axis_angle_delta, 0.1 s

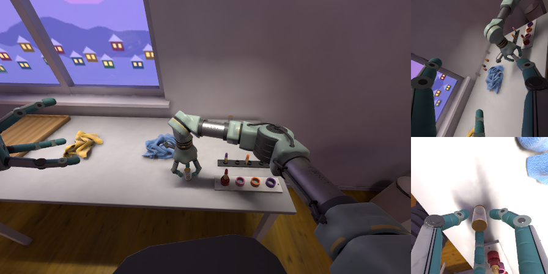R 537 13 53, 0 0 -100, 46 -89 0, 43, tips 0 -29 147, 25 15 146, -26 15 147. L 453 308 342, 63 -74 -23, -77 -54 -35, 142, tips 0 82 147, 71 -41 147, -71 -41 147. Base. Camera 110 -8 586, 77 -10 -63, -13 -99 0

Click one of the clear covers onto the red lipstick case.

right position: 0.0 0.0 0.0; gripper: 3.2; thumb: 0.0 0.8 0.0; index: -0.6 -0.4 0.0; middle: 0.7 -0.4 0.0
left position: 0.0 0.0 0.0
base: 0.0 0.0 0.0
